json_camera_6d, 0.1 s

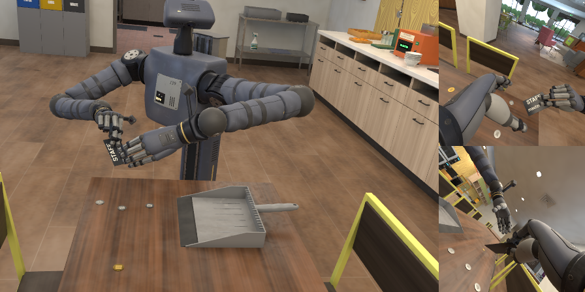R -306 -8 1234, 13 83 -54, 48 -53 -70, 0, tips 15 39 124, 25 48 125, 7 50 125, -10 43 56, -22 42 51. L -214 1 1135, -59 26 77, 73 -24 64, 96, tips 15 9 124, 21 -101 125, 4 -103 125, -12 -102 122, -28 -99 105. Camera 661, 11 -91 -39
{"right": {"position": [-0.306, -0.008, 1.234], "rotation": [0.866, 0.171, 0.470, 0.483, -0.528, -0.698], "gripper": 0.000, "thumb": [0.015, 0.039, 0.124], "index": [0.025, 0.048, 0.125], "middle": [0.007, 0.050, 0.125], "ring": [-0.010, 0.043, 0.056], "little": [-0.022, 0.042, 0.051]}, "left": {"position": [-0.214, 0.001, 1.135], "rotation": [-0.348, -0.936, 0.044, 0.728, -0.241, 0.642], "gripper": 0.096, "thumb": [0.015, 0.009, 0.124], "index": [0.021, -0.101, 0.125], "middle": [0.004, -0.103, 0.125], "ring": [-0.012, -0.102, 0.122], "little": [-0.028, -0.099, 0.105]}}

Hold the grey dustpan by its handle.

{"right": {"position": [-0.305, -0.007, 1.234], "rotation": [0.861, 0.180, 0.476, 0.494, -0.517, -0.699], "gripper": 0.000, "thumb": [0.021, 0.069, 0.109], "index": [0.018, 0.032, 0.118], "middle": [0.004, 0.036, 0.117], "ring": [-0.010, 0.042, 0.056], "little": [-0.021, 0.041, 0.051]}, "left": {"position": [-0.193, 0.005, 1.137], "rotation": [-0.410, -0.910, 0.060, 0.691, -0.267, 0.671], "gripper": 0.074, "thumb": [0.015, -0.005, 0.124], "index": [0.021, -0.089, 0.126], "middle": [0.004, -0.090, 0.125], "ring": [-0.012, -0.091, 0.122], "little": [-0.028, -0.091, 0.108]}}
